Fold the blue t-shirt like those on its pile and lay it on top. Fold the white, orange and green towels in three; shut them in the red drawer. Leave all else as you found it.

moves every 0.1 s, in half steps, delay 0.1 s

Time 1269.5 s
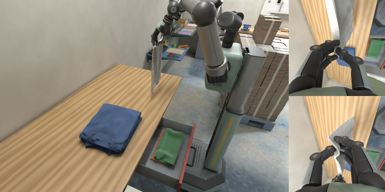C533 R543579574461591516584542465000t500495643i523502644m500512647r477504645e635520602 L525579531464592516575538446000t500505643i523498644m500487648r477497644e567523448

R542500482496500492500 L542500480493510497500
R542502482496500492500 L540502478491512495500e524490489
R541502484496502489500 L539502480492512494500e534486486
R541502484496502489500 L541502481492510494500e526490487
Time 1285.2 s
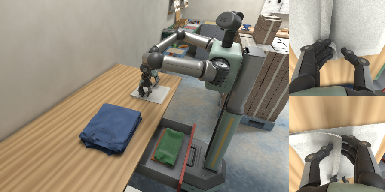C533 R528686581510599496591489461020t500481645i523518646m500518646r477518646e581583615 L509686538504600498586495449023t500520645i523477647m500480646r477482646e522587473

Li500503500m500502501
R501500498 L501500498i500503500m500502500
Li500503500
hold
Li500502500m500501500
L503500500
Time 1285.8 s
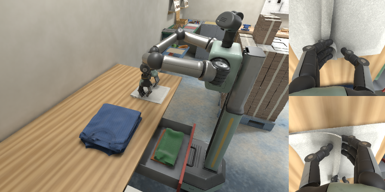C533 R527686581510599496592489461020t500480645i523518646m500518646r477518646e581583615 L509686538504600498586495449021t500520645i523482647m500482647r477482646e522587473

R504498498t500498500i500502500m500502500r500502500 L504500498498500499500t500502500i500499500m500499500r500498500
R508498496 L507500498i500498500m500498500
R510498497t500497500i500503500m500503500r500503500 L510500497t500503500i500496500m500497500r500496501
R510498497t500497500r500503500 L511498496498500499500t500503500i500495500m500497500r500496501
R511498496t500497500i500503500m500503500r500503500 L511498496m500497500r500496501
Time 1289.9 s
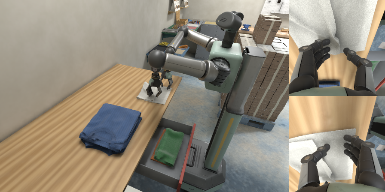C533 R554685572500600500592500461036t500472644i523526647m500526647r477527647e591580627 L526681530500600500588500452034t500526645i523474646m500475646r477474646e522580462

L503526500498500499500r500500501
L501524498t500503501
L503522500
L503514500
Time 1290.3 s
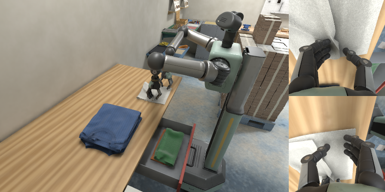C533 R554685572500600500592500461036t500472644i523526647m500526647r477527647e591580627 L526687529501600499588499452033t500526645i523475646m500476646r477475647e522584463

hold
Lm500499500
Lr500500499
Lt500498500m500501500r500503499
L500502500t500499500m500500501r500501500
L499500502t500495499i500501500m500501500r500503500
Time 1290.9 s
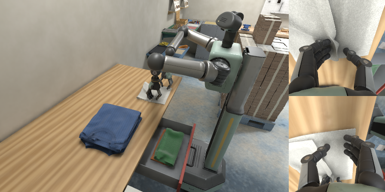C533 R554685572500600500592500461036t500472644i523526647m500526647r477527647e591580627 L526687530500600500588499452032t500526645i523476646m500476646r477475646e521585464

L499500502t500498500i500501500m500501500r500501500
L497502500t500496500i500503500m500504500r500504500
L496502502t500496501i500503501
L496500502t500496500i500503501m500503501r500503501
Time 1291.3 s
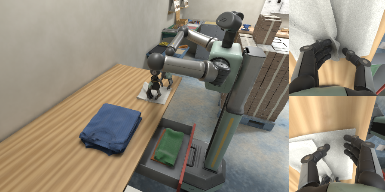C533 R554685572500600500592500461036t500472644i523526647m500526647r477527647e591580627 L525687530501600500587499452027t500523645i523478646m500479646r477478646e521585464

L497500500t500495500i500503501m500503501r500503501
L497500500t500495500i500503501m500504501r500503501
L496500502t500495500i500503500m500504500r500504500
L496502502t500495500i500504500m500505500r500504500
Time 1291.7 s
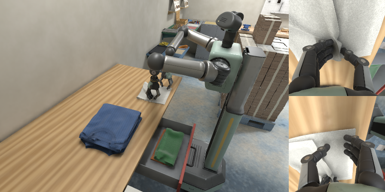C533 R554685572500600500592500461036t500472644i523526647m500526647r477527647e591580627 L524687531501600500587499452017t500518645i523483646m500484646r477483646e521585464

L499502502t500495500i500504500m500504500r500504500
L499500502i500503501r500503501
L500500500t500499500i500500501m500499500r500500501
Lt500495498i500501500m500502499r500501500
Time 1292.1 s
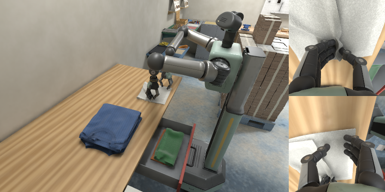C533 R554685572500600500592500461036t500472644i523526647m500526647r477527647e591580627 L523687531501600499588499452007t500514645i523488646m500489646r477488646e521585465

Lt500489496i500503499m500505499r500504499
Lt500486494i500505498m500507498r500506498
Lr500505498
Li500504499m500507498r500504498
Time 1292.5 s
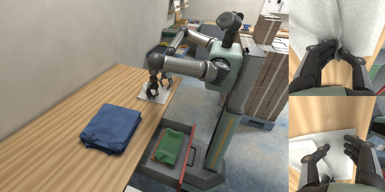C533 R554685572500600500592500461036t500472644i523526647m500526647r477527647e591580627 L523687531501600500587499452003t500510644i523490645m500489646r477490646e521585465

hold
hold
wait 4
R505482507 L500486500e502488504
R507468513500502500500 L497472500e503480502
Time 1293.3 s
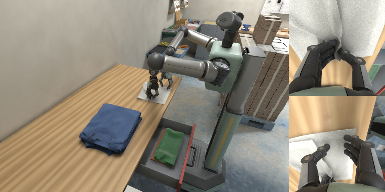C533 R555685572500600500592500461036t500472644i523526647m500526647r477527647e591580627 L523687531501600499587499452003t500509644i523492645m500489646r477492645e521585465

R510462516500504500500 L497466500m500508497e504478501
R510462516500504500500 L497466500e504480498
R510460516 L496466502e503486500
R509462515499504502500 L494464501e503486500
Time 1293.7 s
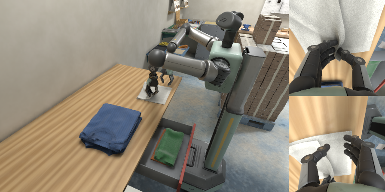C533 R556677576500600500591500459036t500472644i523526647m500526647r477527647e596575630 L522680532501600500587499452003t500509644i523493645m500489646r477492645e522580465

R508462519499510504500 L487450500500502503500e507472495
R507462523500514510500 L480438502502506507500
R507458523500514513500 L479432501502508507500e513456493
R505458522500516513500 L477432500502508507500e519442495
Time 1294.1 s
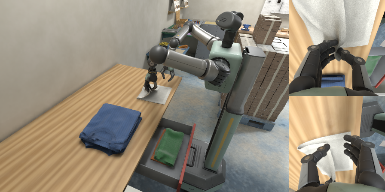C533 R557668581495600499587504452036t500472644i523526647m500526647r477527647e603571634 L518669532498600501586502449003t500509644i523493645m500489646r477492645e524575463

R504460521498516512500 L477432500502508507500e519446495
R501460518498516512500 L477430500502506507500e518456494
R500462516500516513500 L478432498502506507500e519458492
R497460513500516513500 L478430498502508507500e527448496
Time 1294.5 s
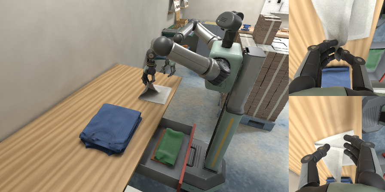C533 R557660585485599500580512441036t500472644i523526647m500526647r477527647e612567639 L513654532493600503583508445002t500509644i523493645m500489647r477492645e528563461

R497460510498516512500e529474505 L481432498502506507500e527450496
R497460507497516513500e531464499 L480430499502506507500r500502500
R495460503496514515500e532478505 L480432497502506507500
R492460501493516518500e532492511 L480430497503506510500e527462496
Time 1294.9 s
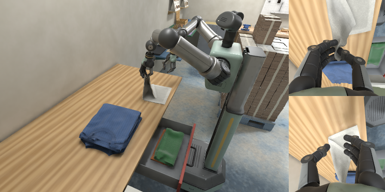C533 R556651588476597501571518432036t500472644i523526647m500526647r477527647e619562641 L508639532488599505579513441002t500509643i523493645m500488647r477493645e533553458

R490462503492516519500 L480430497503506510500r500502499e534454496
R489460501491516518500 L483430496501506508500e532458498
R488460498491516518500 L483430496501504508500e525470497
R485460496492514519500 L481430495503504510500e521474496
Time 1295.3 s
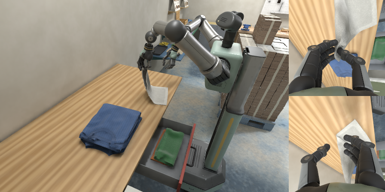C533 R553642588463593498559522422036t500472644i523526647m500526647r477527647e627561643 L503623532482598507576519437002t500508643i523493645m500488647r477493645e540544457

R484462495492514519500 L479430494503506510500e522474497
R485464493491516518500 L482432493501506508500e530468501
R485460493491516518500e512508507 L484430495502504507500m500509497e537462504
R486458492491516521500 L485428496504504508500e535468505
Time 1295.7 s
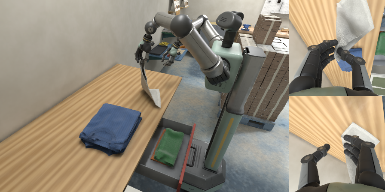C533 R549634587449586497546524415036t500472644i523526647m500526647r477527647e632560645 L499608531476596510572525435002t500508643i523493645m500488647r477493645e546537455

R488462490488514521500 L485430496503504510500t500491496e527478504
R483460486485514522500 L484428495501504511500e525480507
R481460479481514523500 L485430496503504510500e524480509
R480462471480514525500 L485432496503504510500e522480507
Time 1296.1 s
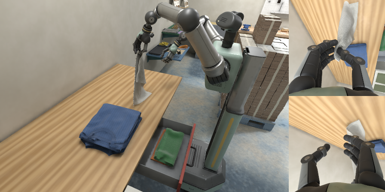C533 R545625585436577496532522408036t500472644i523526647m500526647r477527647e635561646 L495593530469594513568531433002t500508643i523493645m500488647r477493645e553531456

R476462463479514527500 L485428496503504510500e524480512
R472460455480514525500t500499500i500501500m500501500 L487428497503504510500
R472462449480514525500 L488430496501504511500
R471462446480512525500 L488432496501504511500
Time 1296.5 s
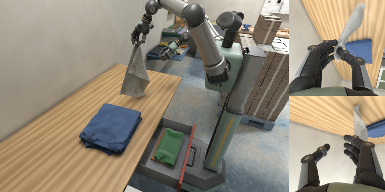C533 R539616577422562493518511402037t500472644i523527647m500527647r477527647e633560645 L491577530463592516563537432002t500508643i523493645m500488647r477493645e559526457

R471462446481512523500 L488434496503504510500
R473466450483512522500 L490440497504502508500
R483478466489506514500 L497462498
L501486498500500503500
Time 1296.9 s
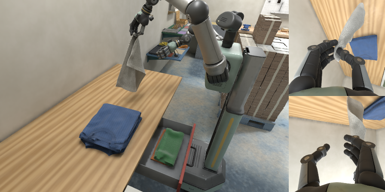C533 R532609566412548492509500400038t500472645i523527647m500527647r477527647e623556639 L489564530457589518559543431002t500507643i523493645m500488647r477493645e563523460

hold
hold
hold
hold
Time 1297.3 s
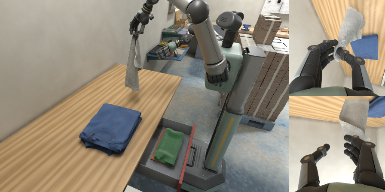C533 R532609566412547492509499400038t500472645i523527647m500527647r477527647e622555638 L489563530457588518559543431002t500507643i523493645m500488647r477493645e564523460

L501498496
R502498497
L502498497
hold
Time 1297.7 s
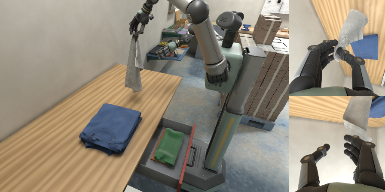C533 R532609566412547492509499400038t500472645i523527647m500527647r477527647e622555638 L488563529457588518559543431002t500507643i523493645m500488647r477493645e564523460

hold
hold
hold
hold
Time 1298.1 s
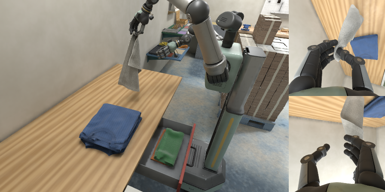C533 R532609566412547492509500400038t500472645i523527647m500527647r477527647e622555638 L488563529457588518559543431002t500507643i523493645m500488647r477493645e564523460

hold
hold
hold
hold
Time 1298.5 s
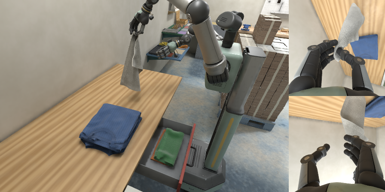C533 R532609566412547492509500400038t500472645i523527647m500527647r477527647e622555638 L488563529457588518559543431002t500507643i523493645m500488647r477493645e564523460

hold
hold
hold
hold
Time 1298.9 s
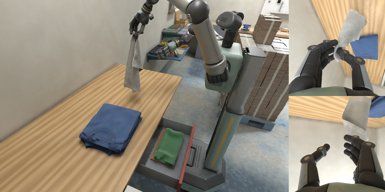C533 R532609566412547492509500400038t500472645i523527647m500527647r477527647e622555638 L488563529457588518559543431002t500507643i523493645m500488647r477493645e564523460

hold
hold
hold
hold
